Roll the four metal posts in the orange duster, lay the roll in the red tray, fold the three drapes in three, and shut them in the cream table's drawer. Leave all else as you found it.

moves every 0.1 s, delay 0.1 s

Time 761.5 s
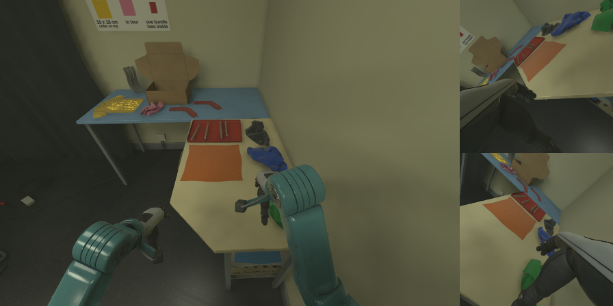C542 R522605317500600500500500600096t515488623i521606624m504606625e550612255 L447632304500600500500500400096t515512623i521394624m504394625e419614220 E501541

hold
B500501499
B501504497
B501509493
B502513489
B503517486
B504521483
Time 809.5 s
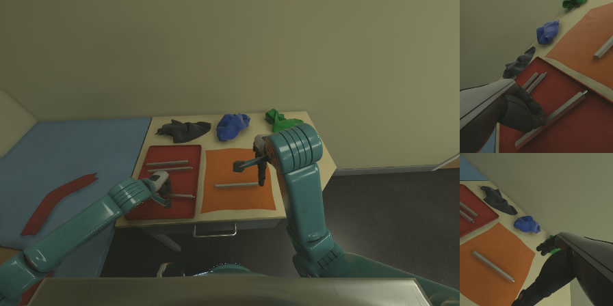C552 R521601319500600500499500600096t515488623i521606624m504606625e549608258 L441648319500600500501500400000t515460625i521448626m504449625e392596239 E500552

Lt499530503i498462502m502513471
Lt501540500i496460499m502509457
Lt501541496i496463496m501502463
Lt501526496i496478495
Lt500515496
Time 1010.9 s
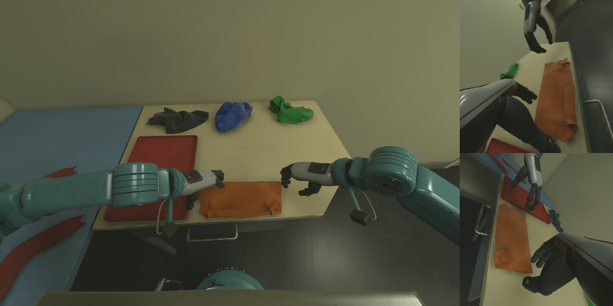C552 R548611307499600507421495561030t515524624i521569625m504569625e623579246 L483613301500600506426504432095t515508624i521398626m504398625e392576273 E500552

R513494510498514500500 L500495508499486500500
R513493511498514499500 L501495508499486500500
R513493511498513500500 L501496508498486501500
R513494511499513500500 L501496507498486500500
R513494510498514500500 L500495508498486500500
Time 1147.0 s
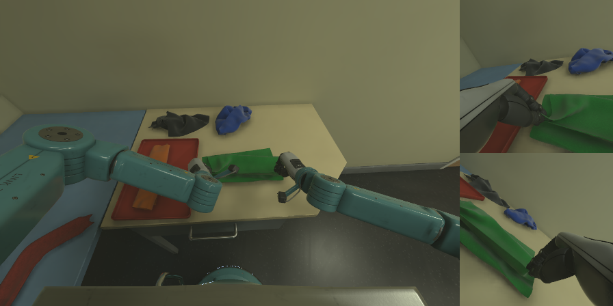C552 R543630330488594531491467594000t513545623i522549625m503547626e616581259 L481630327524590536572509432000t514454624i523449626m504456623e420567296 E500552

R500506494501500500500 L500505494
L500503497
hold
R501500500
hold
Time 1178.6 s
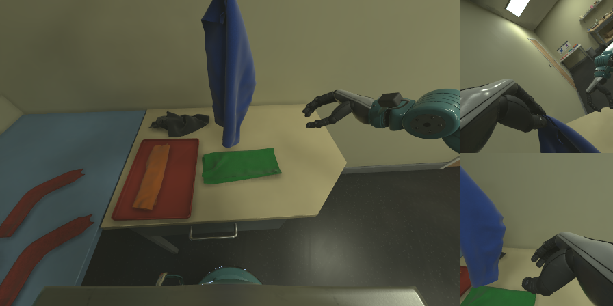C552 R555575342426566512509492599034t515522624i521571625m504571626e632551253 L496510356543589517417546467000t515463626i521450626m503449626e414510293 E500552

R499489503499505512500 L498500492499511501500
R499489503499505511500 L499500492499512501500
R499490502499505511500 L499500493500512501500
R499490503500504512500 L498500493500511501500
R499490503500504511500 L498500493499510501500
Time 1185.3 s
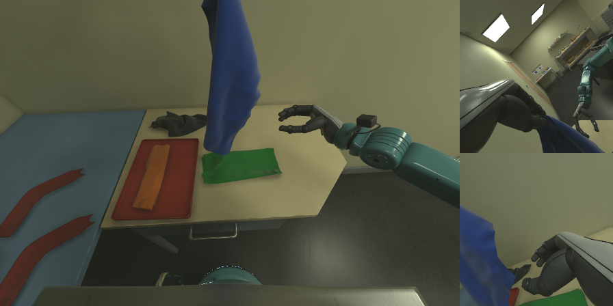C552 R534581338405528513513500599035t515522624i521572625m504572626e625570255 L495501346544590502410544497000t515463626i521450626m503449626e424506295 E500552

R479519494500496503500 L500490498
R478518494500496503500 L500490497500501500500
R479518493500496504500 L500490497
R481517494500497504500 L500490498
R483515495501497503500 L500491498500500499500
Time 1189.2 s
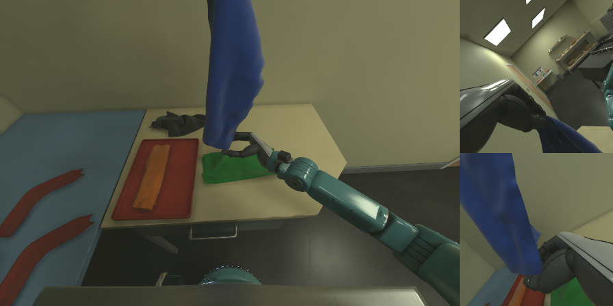C552 R497597332401514499499500600021t515528624i521566625m504563626e599596261 L495493344545589501411545499000t515463626i521450626m503449626e429502294 E500552

Rt500504500i500495500m500494499
Rt500504500i500495500m500494500
Rt500504500i500495500
Rt500504500i500495500m500495500
Rt500504500i500495500m500495500
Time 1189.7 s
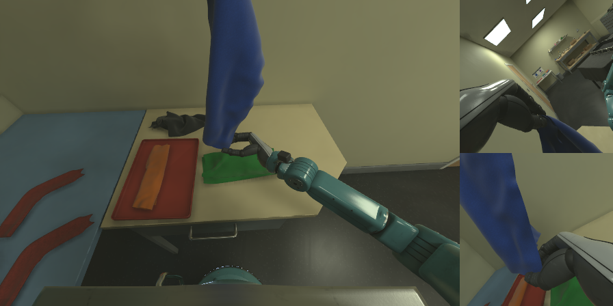C552 R497597332401514499499500600008t516534624i521560625m504555626e599596261 L495493344545589501411545499000t515463626i521450626m503449626e429502294 E500552

Rt500505500i500495500
Rt499505500i500495500
Rt499505500i500495500m500496500
Rt500505500i500494500m500496500
Rt500506500i500494499
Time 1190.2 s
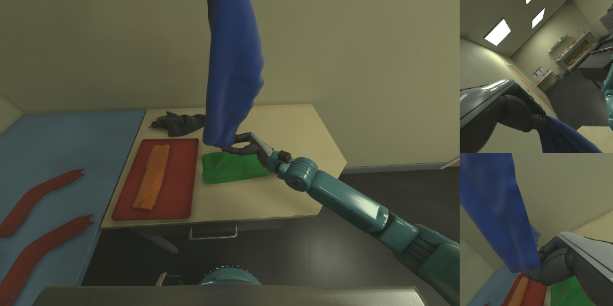C552 R497597332401514499499500600000t515539625i521554626m504550626e599596261 L495493344545589501411545499000t515463626i521450626m503449626e429502294 E500552

Rt500507499i500493498
Rt501509497i500493498m501496498
Rt502519493i498487495m501493496
Rt503528487i497481491m501490494
Rt503531486i497480491m501490494
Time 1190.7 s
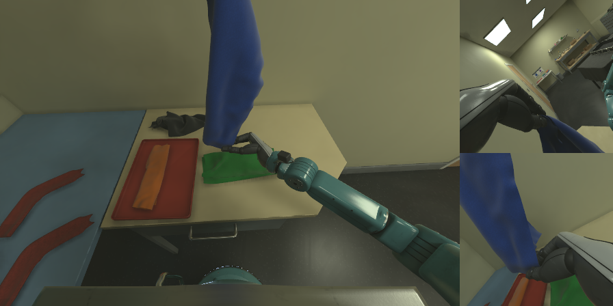C552 R497597332401514499499500600000t515540625i521550626m503547625e599596261 L495493344545589501411545499000t515463626i521450626m503449626e429502294 E500552

hold
Rt503528487
hold
hold
hold
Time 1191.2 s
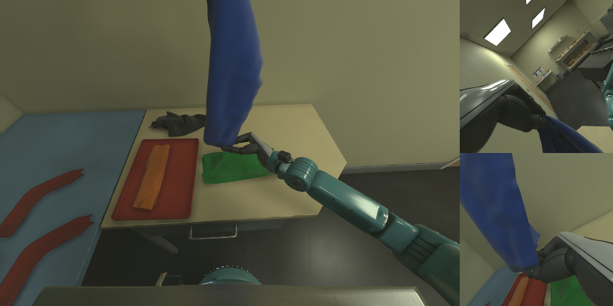C552 R497597332401514499499500600000t515541625i522550625m505546625e599596261 L495493344545589501411545499000t515463626i521450626m503449626e429502294 E500552

hold
hold
hold
hold
hold
hold
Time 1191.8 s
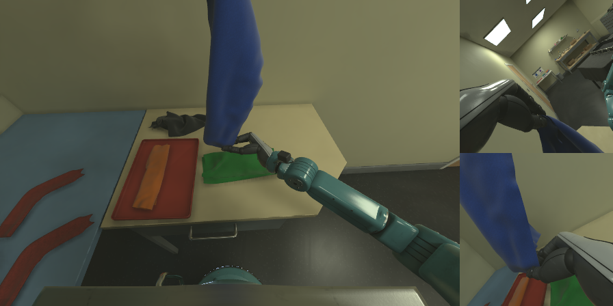C552 R497597332401514499499500600000t515541625i522550625m505546625e599596261 L495493344545589501411545499000t515463626i521450626m503449626e429502294 E500552

hold
hold
R502497500 L499500501500499500500
R504493501e506494503 L497501502499498500500
R508487501499501499500 L495502503499497500500
R511480502498501498500 L493502504499496501500
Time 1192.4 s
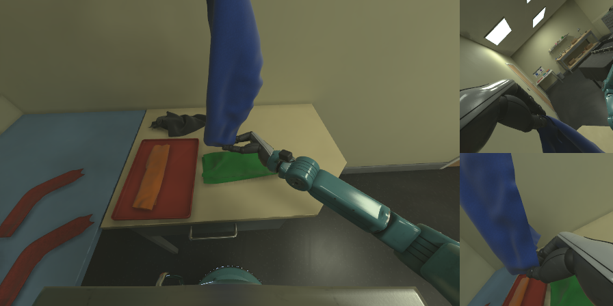C552 R498594333401514500500501600000t515541625i522550625m505546625e601594262 L494493345545589501411545496000t515463626i521450626m503449626e427502294 E500552

R514475502497501498500 L491502505499495501500
R516471503497501498500 L490503506499494501500
R517471503497502497500 L489504507498494501500
R517470503497502497500 L490503507498494501500
R517470503497501498500 L490503507498494501500
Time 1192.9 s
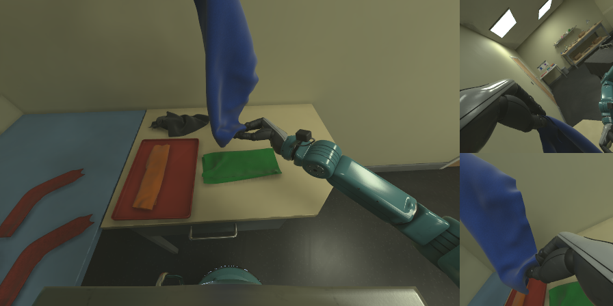C552 R506582334402519502503505600000t515541625i522550625m505546625e608587264 L489495348543590503411543487000t515463626i521450626m503449626e423503293 E500552

R517470503497501498500 L489503506498494501500
R517470503497501498500 L489503507498494500500
R516470502497501498500 L489503507499493500500
R517470503497501498500e514475506 L490504507499493501500
R517470503497501498500e513474506 L489505507498494501500
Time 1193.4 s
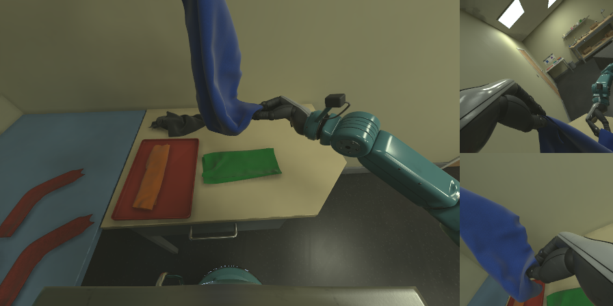C552 R515566335403523503505511599000t515541625i522550625m505546625e615575267 L483496351542591505413542475000t515463626i521450626m503449626e418504292 E500552

R516470504497502497500e510476506 L489508507497493500500
R514469505497502497500e507478507 L488512509496491500500
R513468505497501497500 L487518510495489500500
R512469506497501496500 L487522510494488500500
R511469507496502496500 L487525511494488500500
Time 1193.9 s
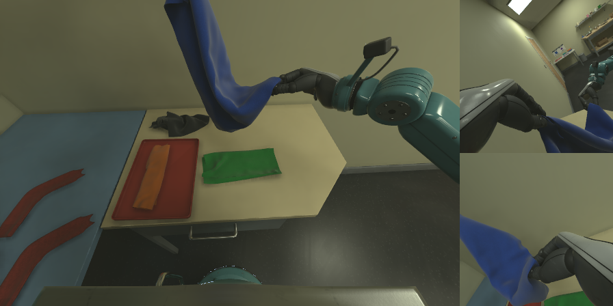C552 R523550338404528504509516598000t515541625i522550625m505546625e619564272 L477503356541591505418539458000t514463626i521450626m503449626e410508291 E500552

R511468507496502497500 L487526511494487499500
R511468506497501497500 L486527511493487499500
R511468506497501496500 L486527511493487498500
R511468507496502496500 L487527511494487498500
R510468507496502497500 L487527511494487497500
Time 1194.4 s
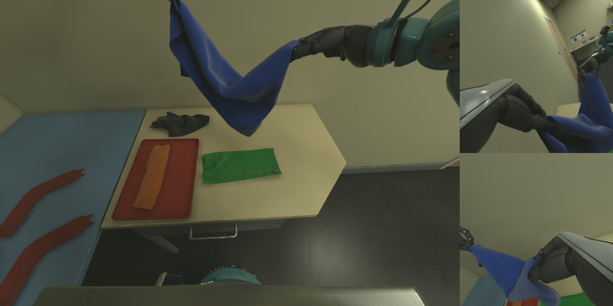C552 R529533342406535504513521597000t515541625i522550625m505546625e617553279 L470518362542591504432534435000t514463626i521450626m503449626e401514289 E500552

R508470507497501497500 L491527509494487497500
R506473507497501497500 L496527508494487497500
R503477507498501497500 L503527506494488497500
R500481506498501497500 L509528504494489496500
R497483506498501497500 L515528503495490496500
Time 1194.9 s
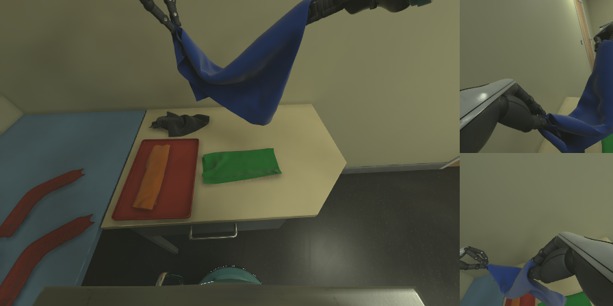C552 R532519345409540504516526595000t515541625i522550625m505546625e612543285 L468532366546589504451529418000t514463625i521450626m503449626e396519287 E500552

R495484507498502498500 L518528502495490496500e501501501
R494485507499502498500 L519528501495490495500e501499500
R495485506499501498500 L519528501495490495500
R495485506499501498500 L519528501496490495500
R495485507499501497500 L520528501496490495500
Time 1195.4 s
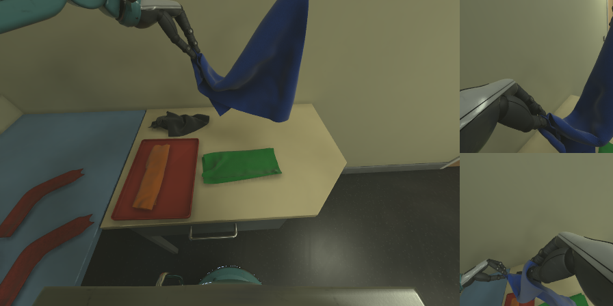C552 R530510348410544505519528594000t515541625i522550625m505546625e606535291 L478547367553585505469524408000t514463625i521450626m503449626e398519288 E500552

R495485507498501497500 L519528501496490494500
R495485507498501498500 L518528502496490494500
R495485506499501498500 L519528502496490494500
R495485506499501498500 L519528501496490494500
R495486506499501498500 L517525500497490494500e510513509
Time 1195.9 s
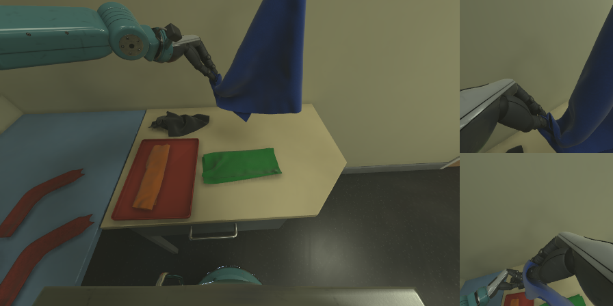C552 R527502352413548505522529593000t515541625i522550625m505546625e599527295 L488562368560579509489520403000t513463625i521450626m503449626e403521292 E500552

R496489505499501498500 L514521501498492495500
R497492503499501499500 L510514501499494496500
R498495502 L506510501499496498500
L503504501500498499500
R500499500
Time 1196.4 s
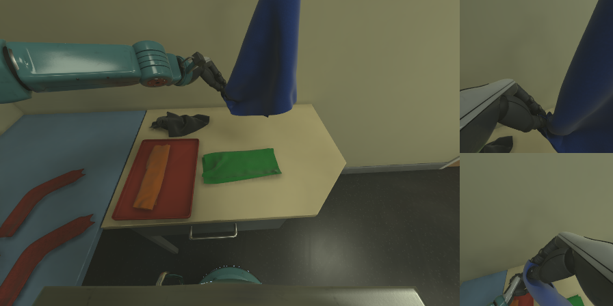C552 R525499354414550505523531592000t515541625i522550625m505546625e595523296 L494571369564576514501517401000t513463625i521450626m503449626e406529295 E500552

hold
hold
L500500500
hold
Lt504475490i498514494m501505496
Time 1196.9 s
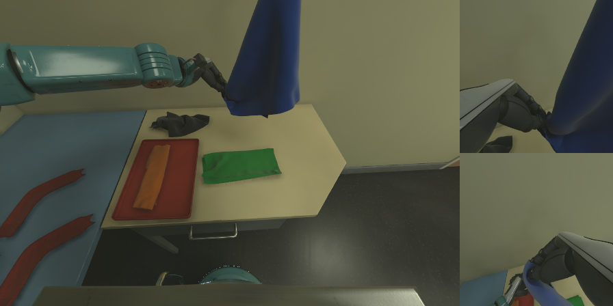C552 R525498354414550505523531592000t515541625i522550625m505546625e595523296 L494571369564575514501517402000t513463625i521450626m503449626e405529295 E500552

Lt503493496i500495500m501493499
Lt502512499i501483501m501480501
Lt504517500i503479500m501484500
Lt502520500i502480498m500484500
Lt501510500i500490499m500493499
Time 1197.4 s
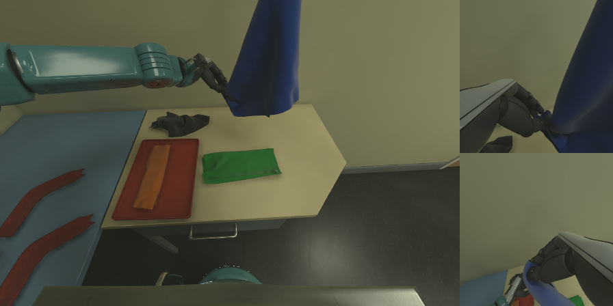C552 R525498354414550505523531592000t515541625i522550625m505546625e595523296 L494571369564575514501517402025t515473625i521433626m504433626e405529295 E500552

Lt500503500i500497500m500496500
hold
Li500501500
hold
hold
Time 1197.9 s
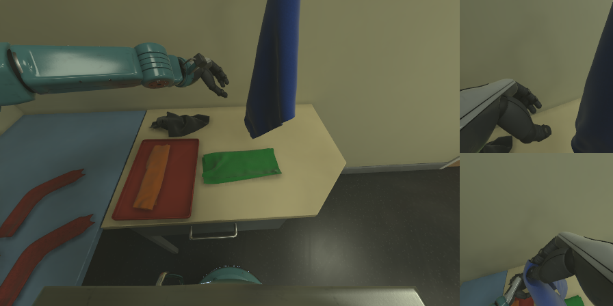C552 R525498354414550505523531592000t515541625i522550625m505546625e595523296 L494571369564575514501517402036t515479625i521427625m504427625e405529295 E500552

hold
hold
L498500498499499499500
L494499496499498498500
L489497493498496496500
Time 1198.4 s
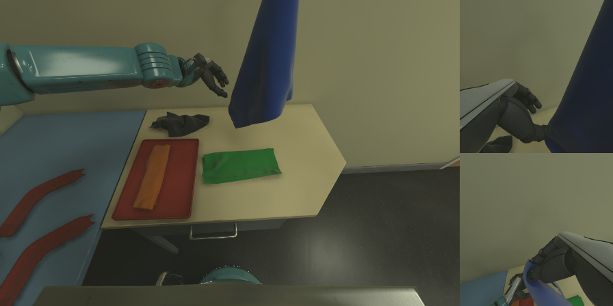C552 R525498354414550505523531592000t515541625i522550625m505546625e595523296 L494571368565575514502517401036t515479625i521427625m504427625e404529295 E500552

L483496491497493494500
L479495488497491493500
L477494487497491492500
L476494486497490491500e476506483
L477495485498490491500
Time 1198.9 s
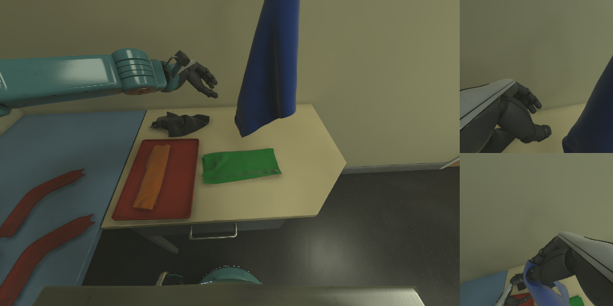C552 R525498354414550505523531592000t515541625i522550625m505546625e595523296 L484568363571567521518511402036t515479625i521427625m504427625e393533287 E500552

L482497484498490491500
L486499484498490491500
L491500484500490491500
L495500483501490491500
L497501483501490491500
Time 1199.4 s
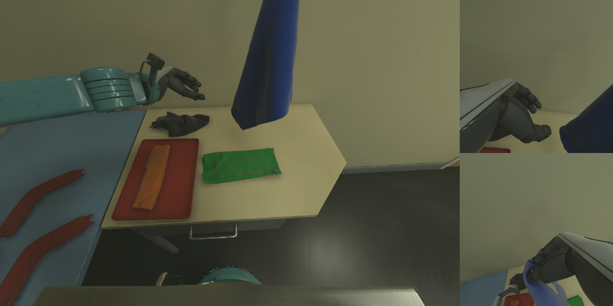C552 R525498354414550505523531592000t515541625i522550625m505546625e595523296 L476566353577554535539504408036t515479625i521427625m504427625e385540280 E500552

L497501483501491491500
L497501485502492491500
L497501487502492493500
L499501491501494495500
L500501494500497497500e500501500
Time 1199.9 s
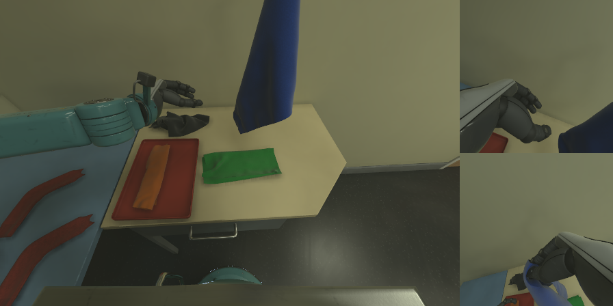C552 R525498354414550505523531592000t515541625i522550625m505546625e595523296 L475565347577543548552501415036t515479625i521427625m504427625e384547278 E500552

hold
L500500499
L500500500500500500500
hold
hold
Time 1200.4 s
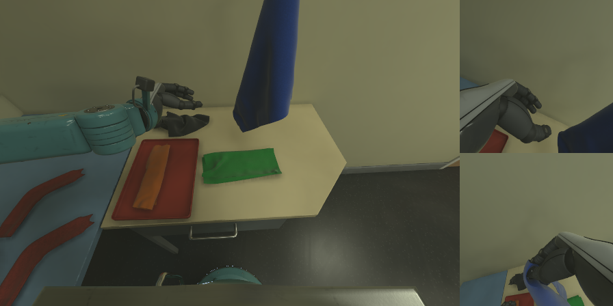C552 R525498354414550505523531592000t515541625i522550625m505546625e595523296 L475566346577541549554499416036t515479625i521427625m504427625e383546278 E500552

hold
hold
hold
hold
hold
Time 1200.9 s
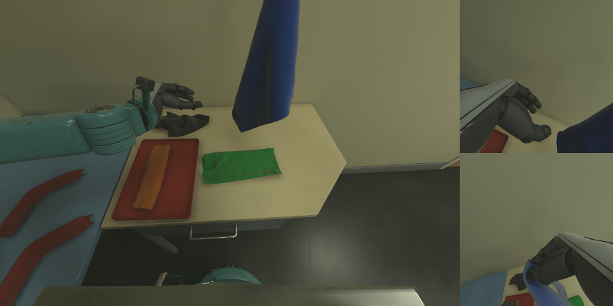C552 R525498354414550505523531592000t515541625i522550625m505546625e595523296 L475566346577541549554499416036t515479625i521427625m504427625e383546278 E500552

hold
hold
hold
hold
hold
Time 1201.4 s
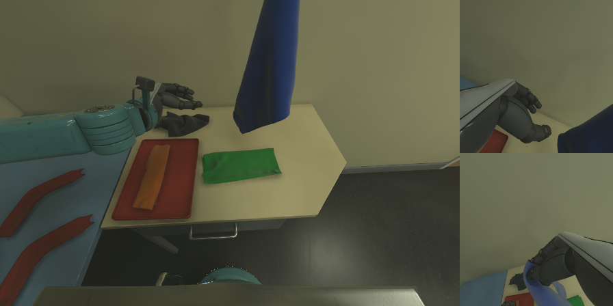C552 R525498354414550505523531592000t515541625i522550625m505546625e595523296 L475566346577541549554499416036t515479625i521427625m504427625e383546278 E500552

hold
hold
hold
hold
hold
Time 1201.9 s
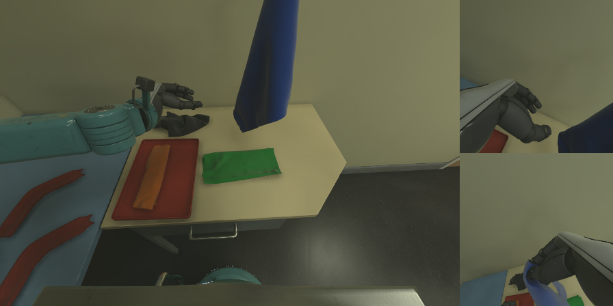C552 R525498354414550505523531592000t515541625i522550625m505546625e595523296 L475566346577541549554499416036t515479625i521427625m504427625e383546278 E500552

hold
hold
hold
hold
hold
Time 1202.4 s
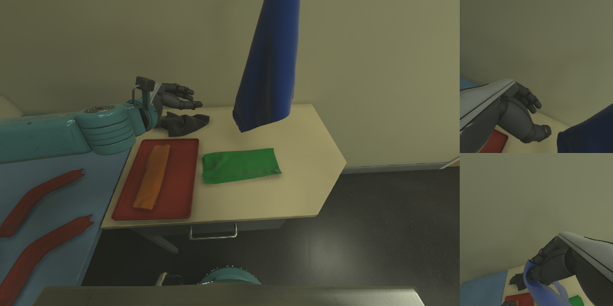C552 R525498354414550505523531592000t515541625i522550625m505546625e595523296 L475566346577541549554499416036t515479625i521427625m504427625e383546278 E500552

hold
hold
hold
hold
hold
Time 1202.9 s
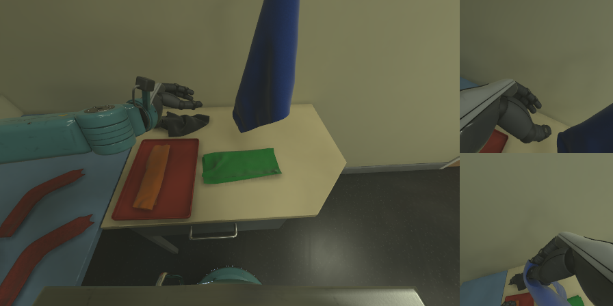C552 R525498354414550505523531592000t515541625i522550625m505546625e595523296 L475566346577541549554499416036t515479625i521427625m504427625e383546278 E500552

hold
hold
hold
hold
hold
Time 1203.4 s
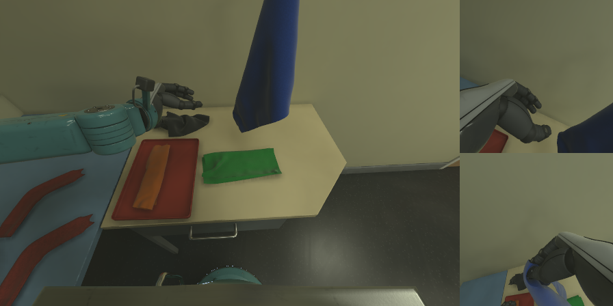C552 R525498354414550505523531592000t515541625i522550625m505546625e595523296 L475566346577541549554499416036t515479625i521427625m504427625e383546278 E500552

hold
hold
hold
hold
hold
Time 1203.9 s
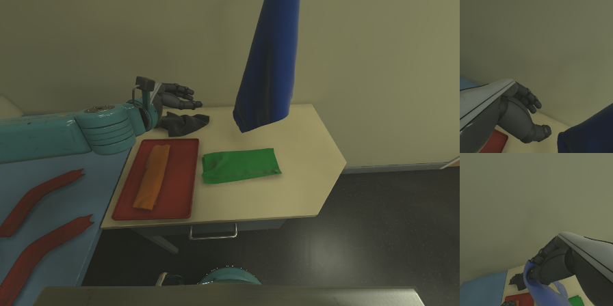C552 R525498354414550505523531592000t515541625i522550625m505546625e595523296 L475566346577541549554499416036t515479625i521427625m504427625e383546278 E500552

hold
R500500501500500499500
R499500501501501498500
R497499502502502496500
R496499502504503494500
R495499503505504492500
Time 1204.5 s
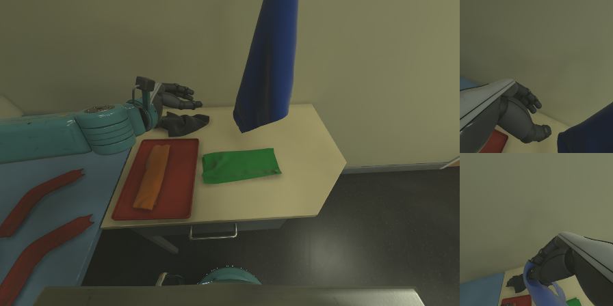C552 R525498355417555509527526593000t515541625i522550625m505546625e594521296 L475566346577541549554499416036t515479625i521427625m504427625e383546278 E500552

R494499503505505490500
R494499504505505489500
R493498504506506489500
R493499504506506489500
R493499504505506489500
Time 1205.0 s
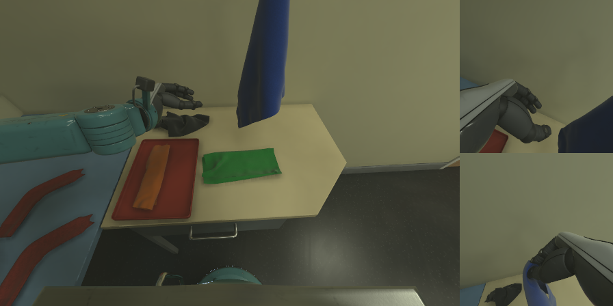C552 R522498358430568523540510591000t515541625i522550625m505545624e589515296 L475566346577541549554499416036t515479625i521427625m504427625e383546278 E500552

R493499504505507488500e488484499
R493498504505508488500
R493498504504508488500
R493499504503508488500
R493500504503508488500
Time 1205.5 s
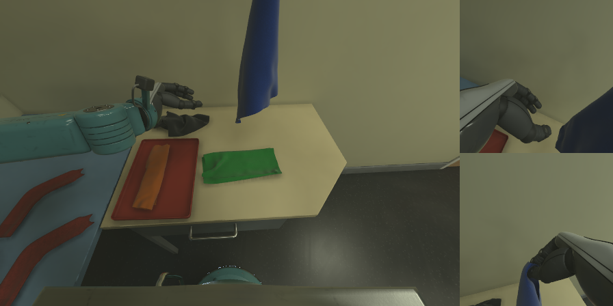C552 R519497360451579537552493585000t515541625i522550625m505545624e581507296 L475565346577541549554499416036t515479625i521427625m504427625e383546278 E500552

R493501503503508489500
R493501502502509489500
R494501502501509489500
R494501502501509490500
R494501502500509490500e478485495
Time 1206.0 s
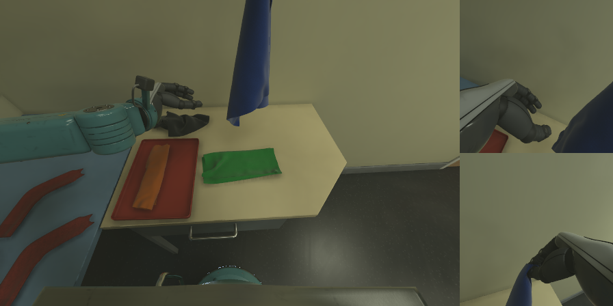C552 R516498362476585546563477574000t515541625i522550625m505545624e571502296 L475565346577541549554499416036t515479625i521427625m504427625e383546278 E500552

R494501502500510490500e476483493
R494501501500510490500e474486494
R493502502499510490500
R494502502499510490500
R494502502499510490500
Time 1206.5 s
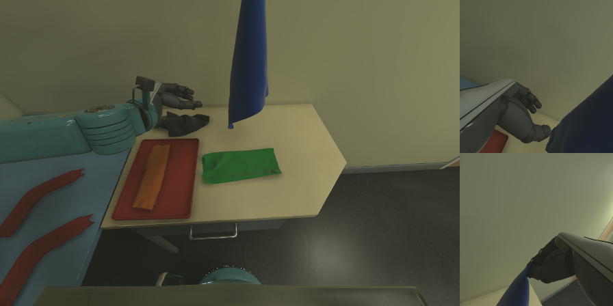C552 R514500363498588547570467564000t515541625i522550625m505545624e556496293 L475566346577541549554499416036t515479625i521427625m504427625e383546278 E500552

R494502502499510491500
R495501502499509492500e470496491
R496501501499507493500e474497492
R498500500500505496500e483499495
R498500500500503498500
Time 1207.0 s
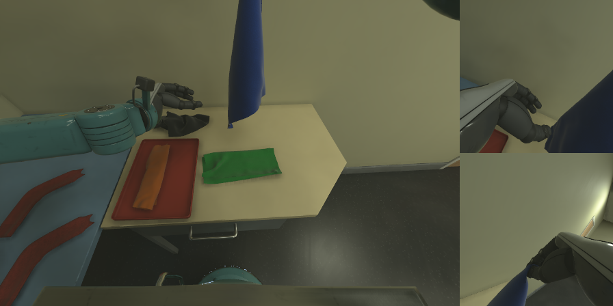C552 R513500364517588545574458553000t515541625i522550625m505545624e542495289 L475565346577541549554499416036t515479625i521427625m504427625e383546278 E500552

hold
R499500500500500499500
hold
hold
hold
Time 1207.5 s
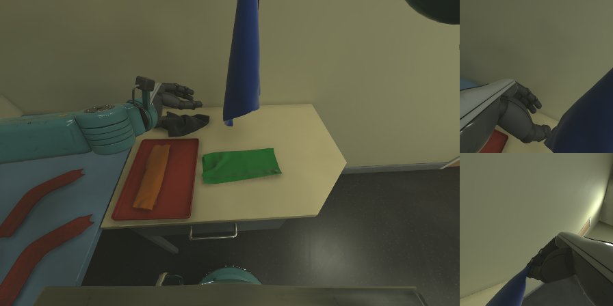C552 R512500364518588545573457553000t515541625i522550625m505545624e540495289 L475566346577541549554499416036t515479625i521427625m504427625e383546278 E500552

hold
hold
hold
hold
hold
